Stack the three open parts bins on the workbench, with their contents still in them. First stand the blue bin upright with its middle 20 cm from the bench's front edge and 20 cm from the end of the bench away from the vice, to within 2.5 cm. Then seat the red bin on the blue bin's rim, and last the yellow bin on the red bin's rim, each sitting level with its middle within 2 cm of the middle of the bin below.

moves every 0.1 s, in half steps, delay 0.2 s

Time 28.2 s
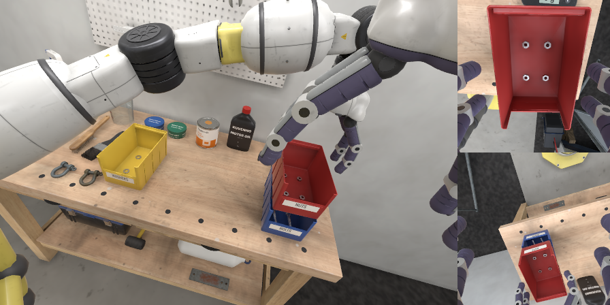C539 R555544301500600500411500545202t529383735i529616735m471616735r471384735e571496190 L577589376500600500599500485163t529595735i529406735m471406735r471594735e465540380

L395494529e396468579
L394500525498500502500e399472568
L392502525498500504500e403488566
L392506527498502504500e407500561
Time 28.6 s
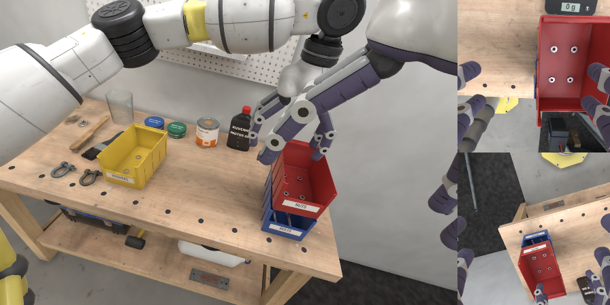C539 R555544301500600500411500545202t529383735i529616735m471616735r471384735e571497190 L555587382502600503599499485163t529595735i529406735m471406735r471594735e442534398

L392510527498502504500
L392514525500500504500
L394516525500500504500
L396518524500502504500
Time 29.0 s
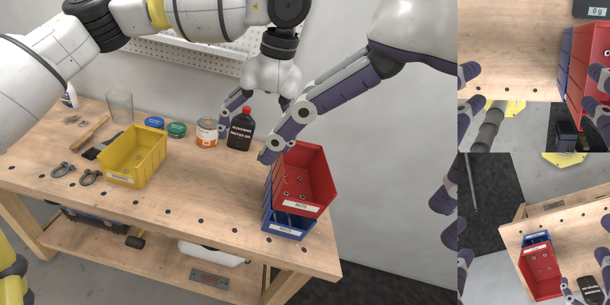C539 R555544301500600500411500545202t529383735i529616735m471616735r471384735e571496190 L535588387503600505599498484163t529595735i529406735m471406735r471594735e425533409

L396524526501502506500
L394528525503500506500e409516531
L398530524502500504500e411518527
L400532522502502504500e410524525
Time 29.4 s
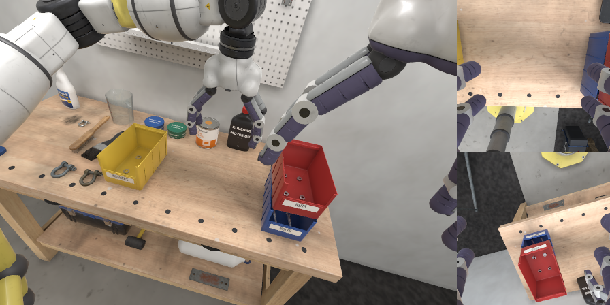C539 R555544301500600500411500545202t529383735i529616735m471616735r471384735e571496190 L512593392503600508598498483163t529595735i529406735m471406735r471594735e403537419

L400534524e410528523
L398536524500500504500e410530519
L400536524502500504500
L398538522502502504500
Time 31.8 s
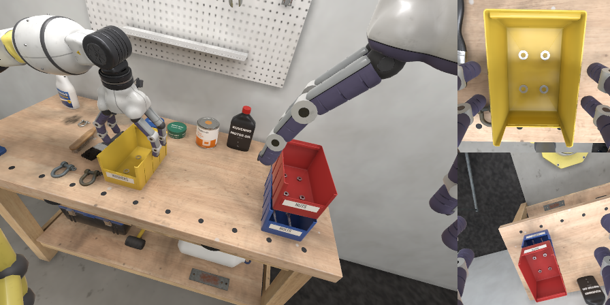C539 R555544301500600500411500545202t529383735i529616735m471616735r471384735e571496190 L435632410503599516598500480163t529595735i529406735m471406735r471594735e320574421

L500526500
L500512500
hold
hold
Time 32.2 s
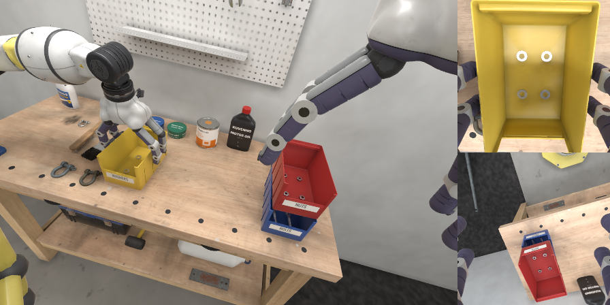C539 R555544301500600500411500545202t529383735i529616735m471616735r471384735e571496190 L435638410503599516598500480163t529595735i529406735m471406735r471594735e319575421

L500500500
Lt500494500i500505500m500505500r500495500
Lt500488500i500511500m500511500r500488500
Li500511500m500511500r500488500
Lt500493500i500511500m500511500r500488500
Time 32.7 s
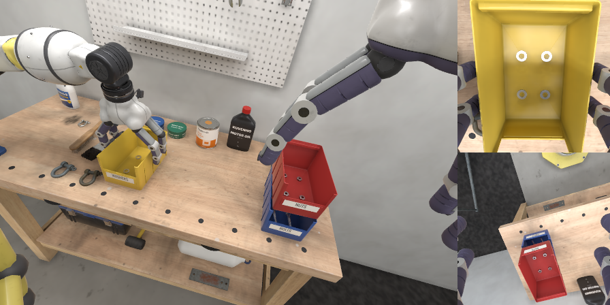C539 R555544301500600500411500545202t529383735i529616735m471616735r471384735e571496190 L435638410504599516598500480157t529591735i529409735m471409735r471592735e319575421

Lt500503500i500506500m500505500r500494500
Lt500492501i500521501m500521501r500479501
Lt500479500i500536499m500536499r500463499
Lt500474500i500541498m500541498r500457498
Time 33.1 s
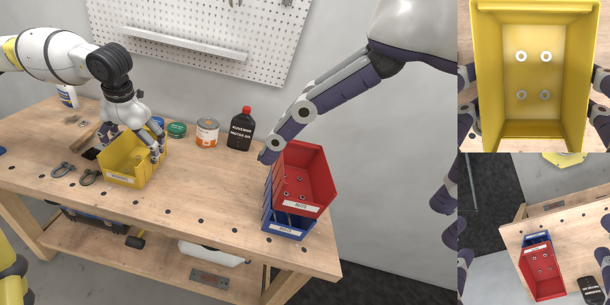C539 R555544301500600500411500545202t529383735i529616735m471616735r471384735e571496190 L435638410504599516598500480146t529587735i529415735m471415735r471585734e319575421

L500498500r500456498
L500488500t500476500r500457498
L500478500
L500464500
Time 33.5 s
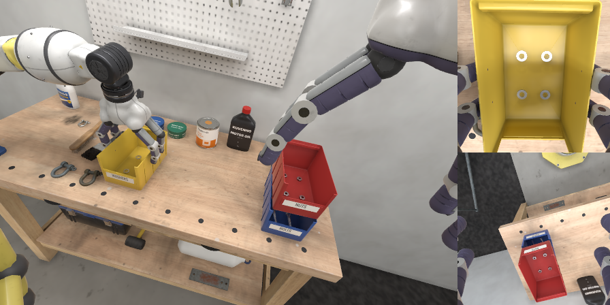C539 R555544301500600500411500545202t529383735i529616735m471616735r471384735e571496190 L435638410504599516598500480142t529585735i529417735m471417735r471584734e319575421

L500456500
L500460500
L500474500
L502486500
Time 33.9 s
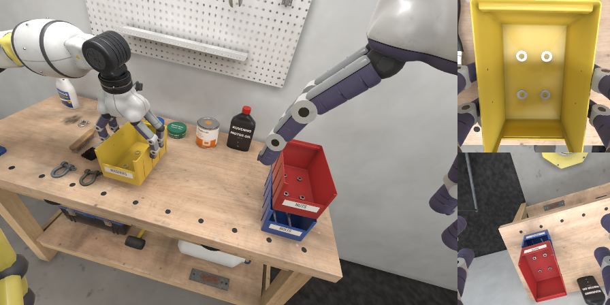C539 R555544301500600500411500545202t529383735i529616735m471616735r471384735e571496190 L435630410504599516598499480142t529585735i529417735m471417735r471584734e320573421

hold
L500498500
hold
L502496500
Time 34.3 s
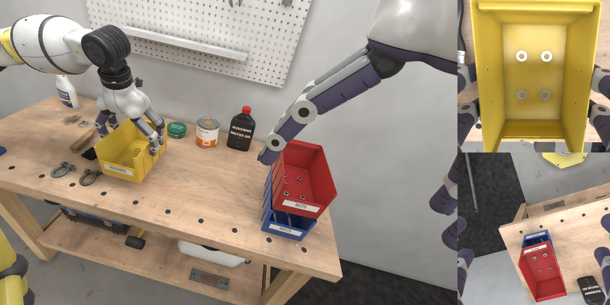C539 R555544301500600500411500545202t529383735i529616735m471616735r471384735e571496190 L435628410504599516598500480142t529585735i529417735m471417735r471584734e320573421

L514490496
L529480493
L549470488
L563460485e571452518
L576454481e584442516
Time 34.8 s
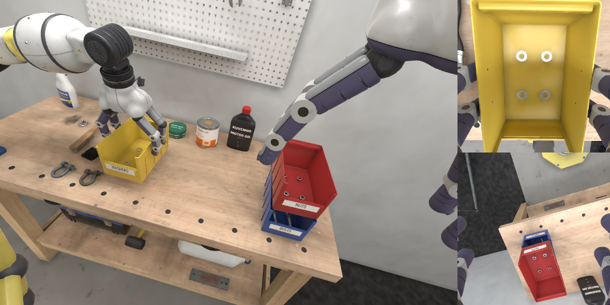C539 R555544301500600500411500545202t529383735i529616735m471616735r471384735e571496190 L439626410504599516598500480142t529585735i529417735m471417735r471584734e324571422

L586446480502500500500
L590446479
L592444479
L592444479
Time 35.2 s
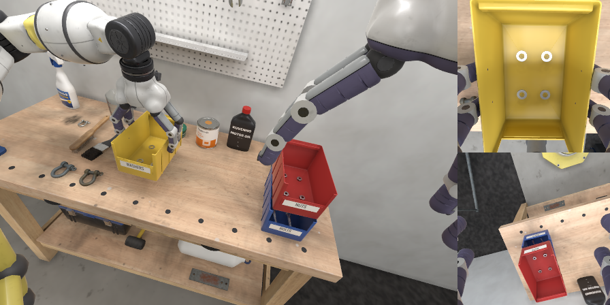C539 R555544301500600500411500545202t529383735i529616735m471616735r471384735e571496190 L455617406502599516598501481142t529585735i529417735m471417735r471584734e343559426

L588444480e586452494
L588446480e581454490
L590446477e583454486
L590446479502502496500e581458482
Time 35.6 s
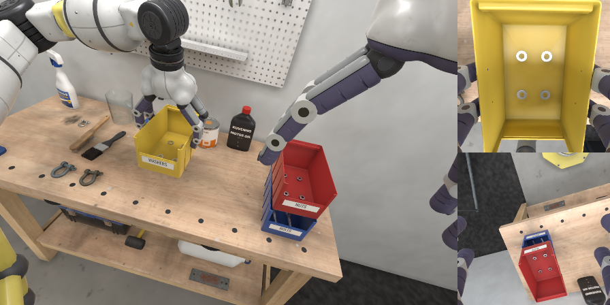C539 R555544301500600500411500545202t529383735i529616735m471616735r471384735e571496191 L477603401502599516598502481142t529585735i529417735m471417735r471584734e370545426

L588446480e580460478
L588444480e582462474
L588446480e572446463
L590444479502502496500e567434454
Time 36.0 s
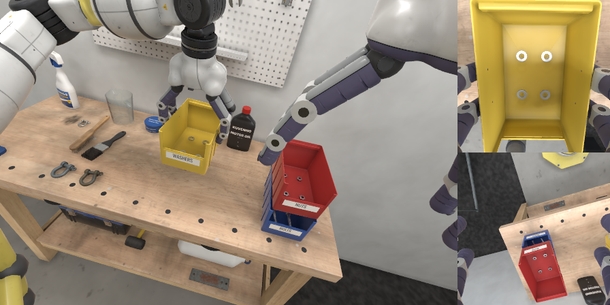C539 R555544301500600500411500545202t529383735i529616735m471616735r471384735e571496190 L495593397502599516598501480142t529585735i529417735m471417735r471584734e386538422

L592442479e571444453
L590448479e575464457
L592454481e577474457
L594458481e579478452
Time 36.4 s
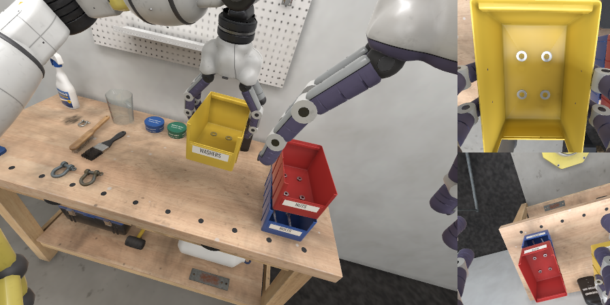C539 R555544301500600500411500545202t529383735i529616735m471616735r471384735e571496191 L515581392501599515598502480142t529585735i529417735m471417735r471584734e404526413

L596462479e581480448
L600468476e584484444
L602474478e584490440
L602482478e585498438
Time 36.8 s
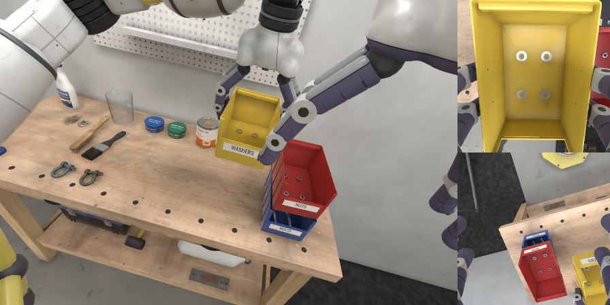C539 R555544301500600500411500545202t529383735i529616735m471616735r471384735e571496191 L535572387501599515598502480142t529585735i529417735m471417735r471584734e424521401

L602490478e585502434
L604494478e586504425
L600500478e582510424
L588502482e570514429
